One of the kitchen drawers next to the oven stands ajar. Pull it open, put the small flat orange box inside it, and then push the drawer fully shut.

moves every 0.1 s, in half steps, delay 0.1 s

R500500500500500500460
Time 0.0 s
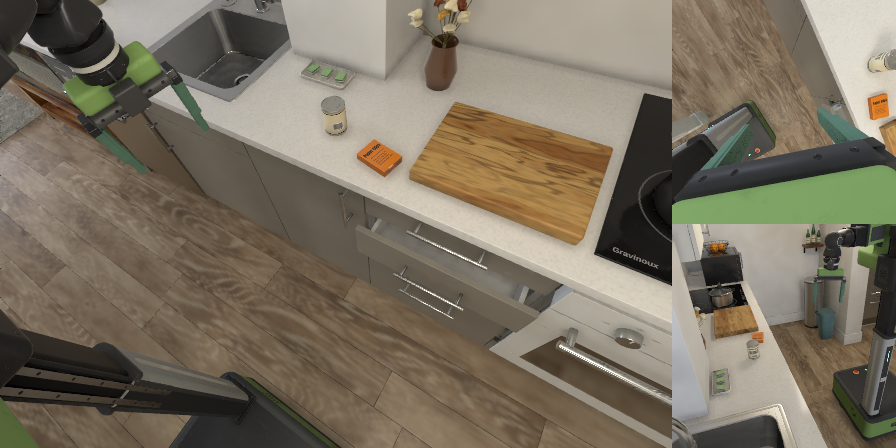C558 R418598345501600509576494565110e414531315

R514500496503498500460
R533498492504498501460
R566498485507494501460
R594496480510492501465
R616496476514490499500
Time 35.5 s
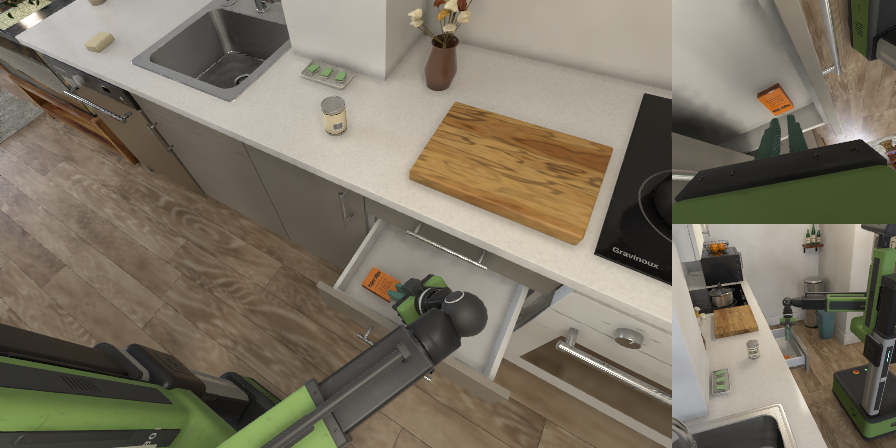C558 R511702314466582546420500441014e513647269

R552500394500550500500
R552502394498550499500
R552502394498552499500
R553502393497552500500
R553500393500552500500
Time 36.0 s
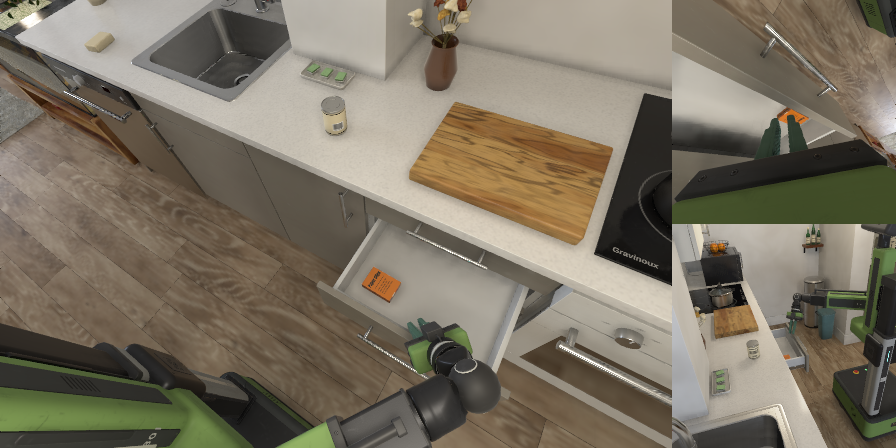C558 R522702291486582556403500475014e508647242

R554500391500550500500
R552500394500550500500
R548502401498546499500
R543502410498542499500
R534502427498534499500
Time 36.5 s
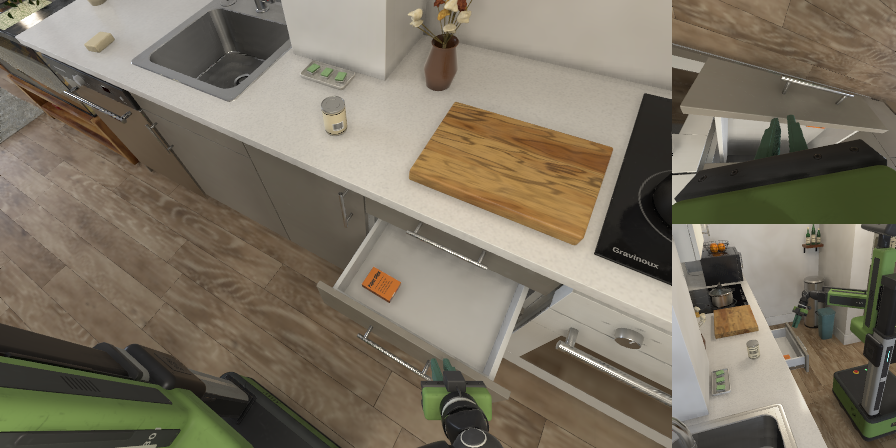C558 R532702271504582558400500508014e505647224

R527500441500526500500
R519500463500518500500
hold
hold
hold
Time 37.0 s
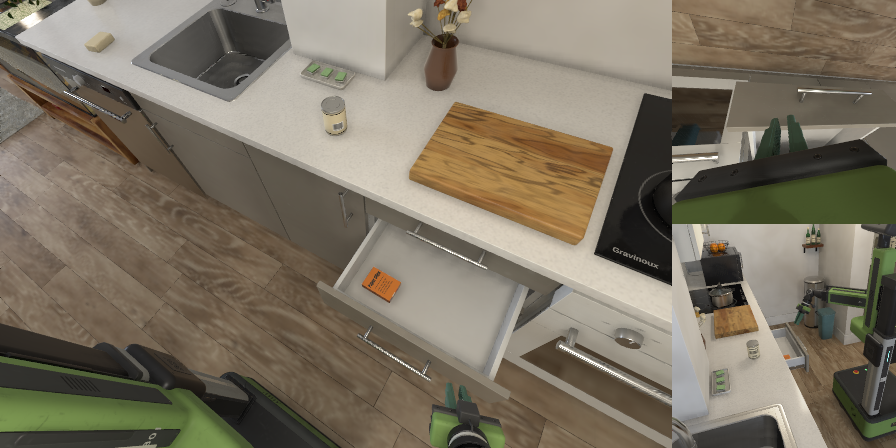C558 R536702261513582556402500522014e503647219

hold
R500502500
R500510500e502510501
R500528500e502526501
R500546500e502544501
R500560500e503556503
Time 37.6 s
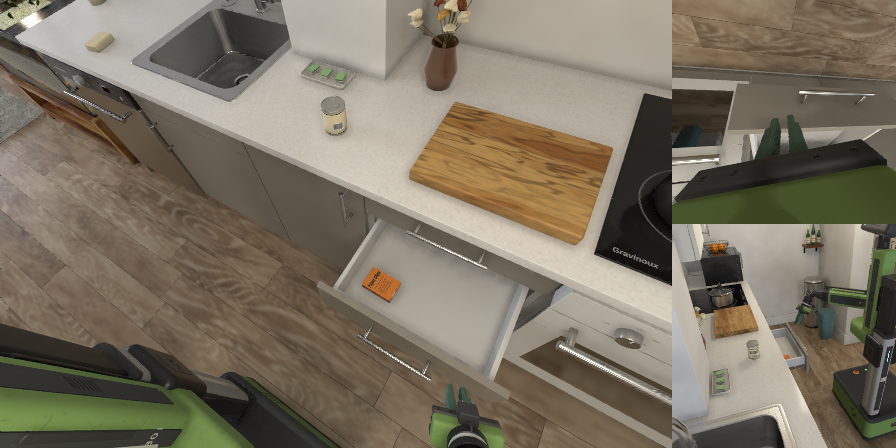C558 R537704261513582556403500523014e503648219

R500562500e502562501
R500554500e503552500
hold
hold
hold
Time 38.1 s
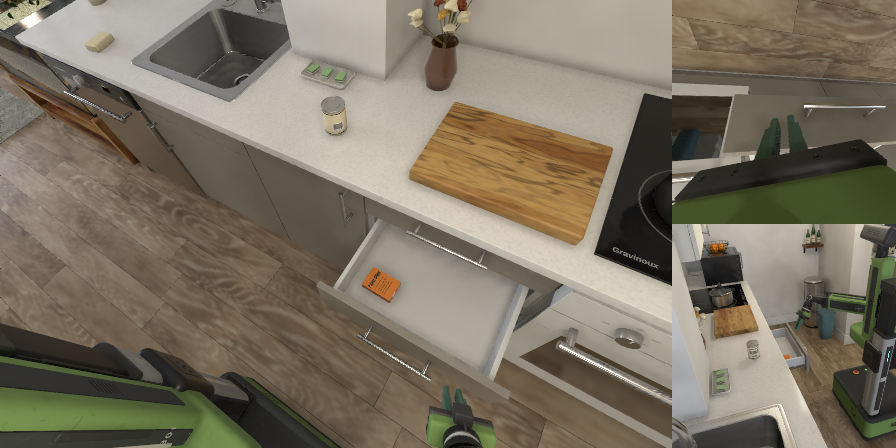C558 R537714261513582556403500523014e503659219

hold
R508500512
R518500526
R530502547
R542502565
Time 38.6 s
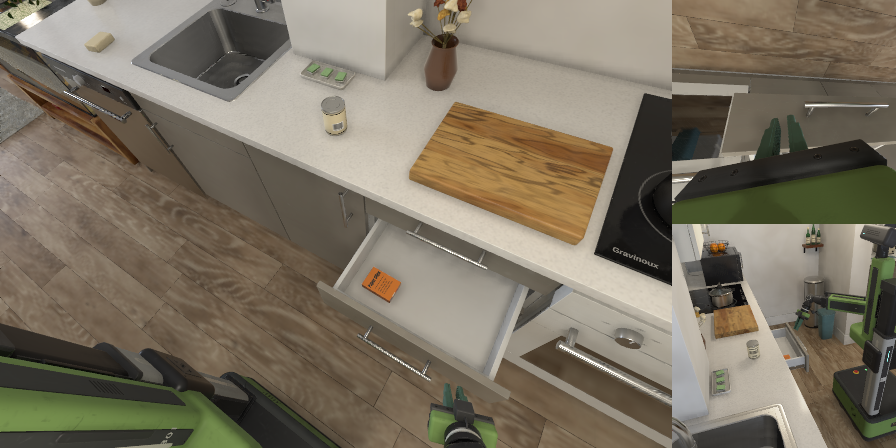C558 R538714263513582556403500523014e504659220

R554500584
R564500600
R572498615500500500500
R575498618
R575498618
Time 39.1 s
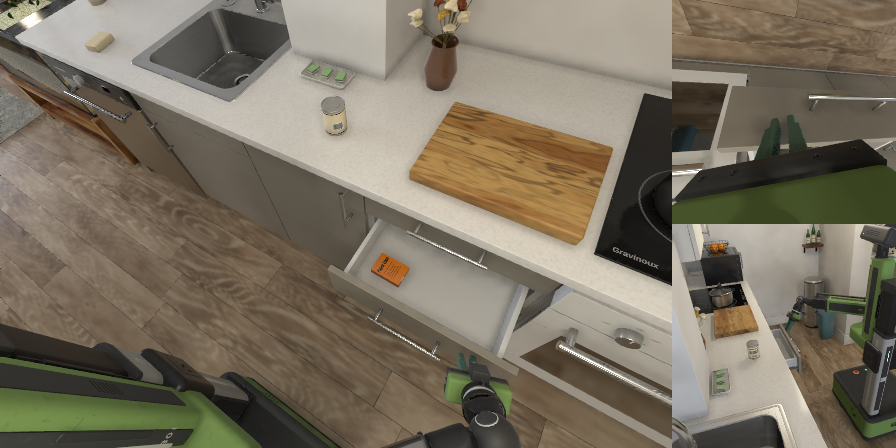C558 R551714283513582555403500523014e518659238

R575498618
R575498618
R575498615
R570498608
R564498600
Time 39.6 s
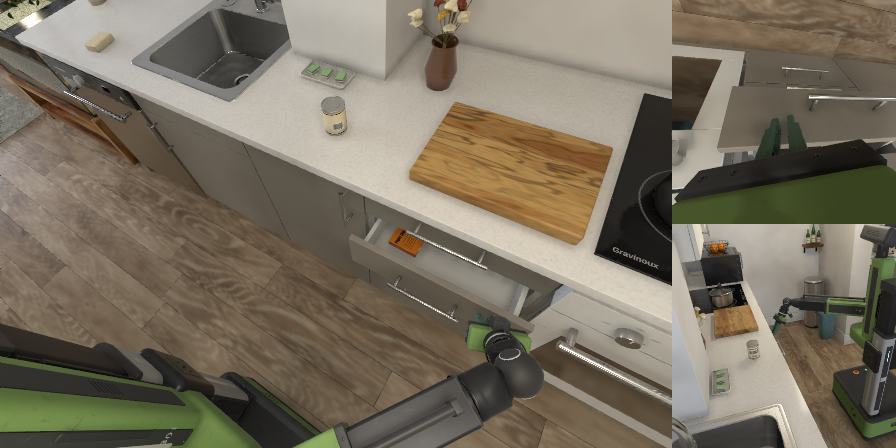C558 R565714305512582555403500522014e534659258

R554498584
R545498568
R534498553
R527498539
R519498530
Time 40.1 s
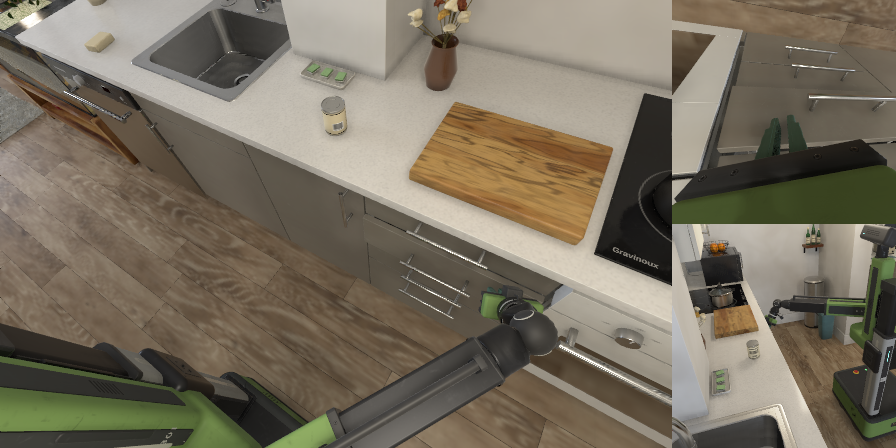C558 R574714318513582555403500523014e543659270

R514500520
R508500512
hold
hold
R495500490
R484500476
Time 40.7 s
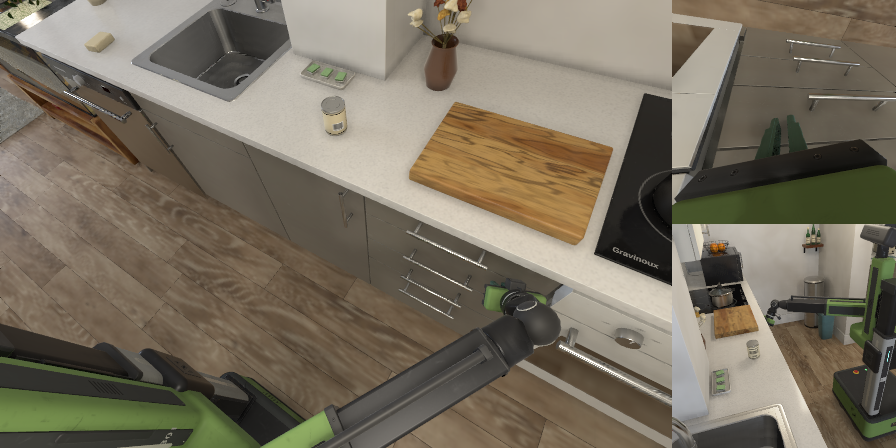C558 R575714321513582555403500523014e544659272

R468500451
R455498432500500500540
R449500419500500500540
R445500413500500500540
R448500416500498500540
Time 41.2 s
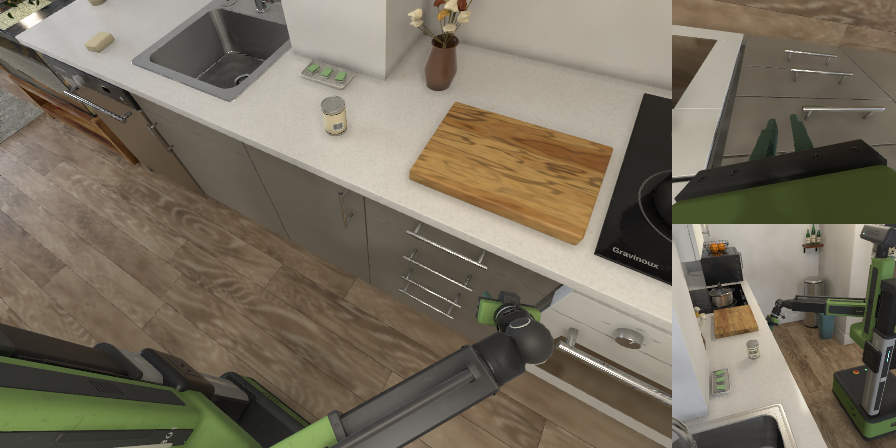C558 R570714312513582556403500523031e538659264

R451500426500498500540
R460502439500500500540
R470502453500500500536
R481502470
hold
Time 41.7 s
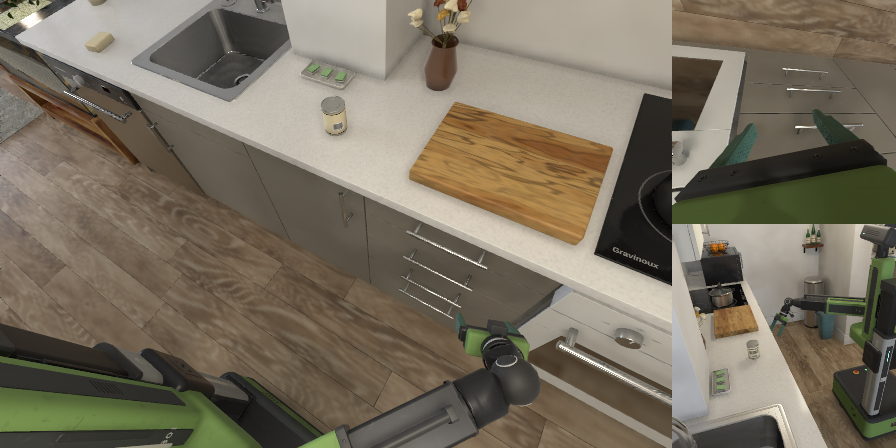C558 R560714297513582556403501523110e528659250

hold
hold
hold
hold
hold
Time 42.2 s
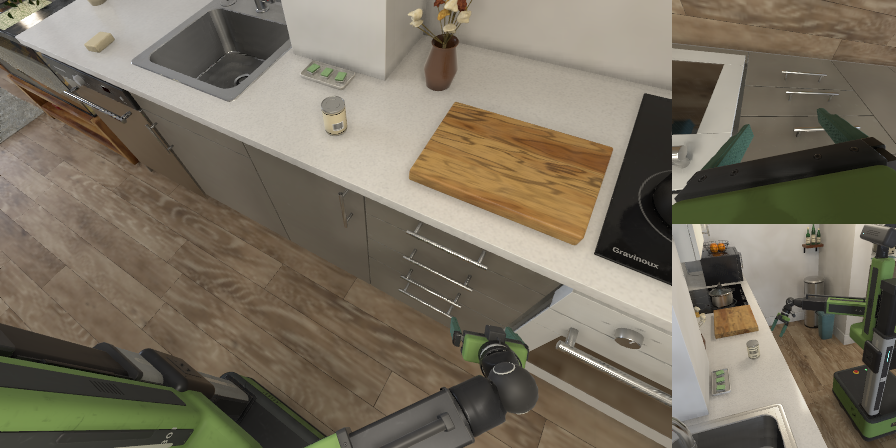C558 R559714296513582556403500522110e527659249

hold
hold
hold
hold
hold
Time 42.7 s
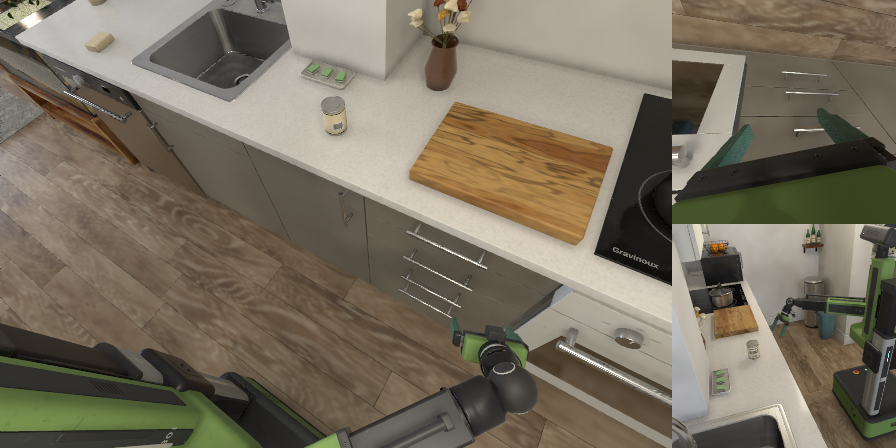C558 R559714296513582556403500522110e527659249

done
